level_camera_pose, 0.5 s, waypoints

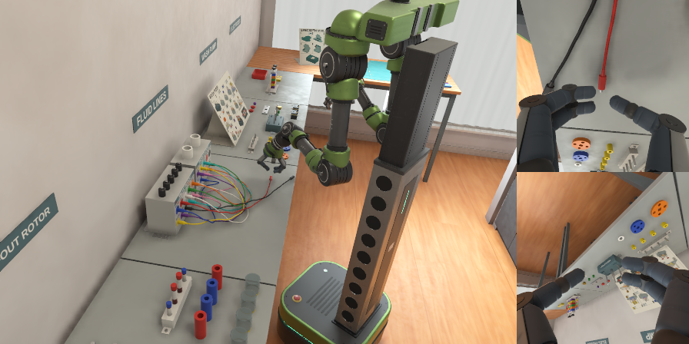R 423 808 1950, -40 88 26, -76 -16 -63, 47, tips 0 -33 130, 12 32 131, -12 31 130. L 126 999 1613, 0 99 12, -99 -1 11, 17, tips 0 17 130, 12 -17 130, -12 -16 131. Base. Camera 1895, 4 53 85, 100 -7 0
R606702737460588526424484437047t500500500i500500500m500500500 L531750653500599512401499511017t500500500i500500500m500500500 B500500500

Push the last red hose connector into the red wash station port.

Rt500499500 L531760652500599513401498512017t500501500i500499500
